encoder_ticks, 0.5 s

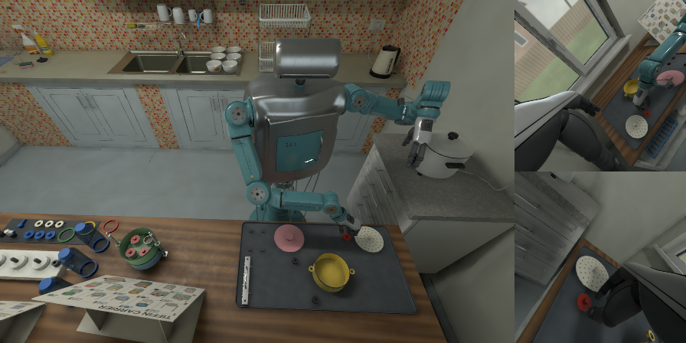R joints 43 -1 -72 77 28 -55 15, 410 146 59, 2 2 -100, 55 83 3, 7, tips 15 31 124, 16 63 125, 6 43 74. L joints 15 67 32 136 94 -100 14, 319 340 401, 0 0 -100, -88 48 0, 96, tips 15 12 123, 21 -106 124, 4 -106 125. Torso joints 390. Base. Camera 779 -350 991, -65 17 -74, 25 97 0
2542,2036,1233,2928,2363,1428,2214,7,15,31,124,16,63,125,6,43,74,2215,2810,2410,3594,3116,905,2202,96,15,12,123,21,-106,124,4,-106,125,390,0,0,2048

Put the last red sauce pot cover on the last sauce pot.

2572,2006,1204,2870,2387,1466,2216,7,14,31,124,15,63,125,6,44,74,2215,2809,2411,3593,3116,905,2201,96,15,12,123,21,-106,124,4,-106,125,390,0,0,2048
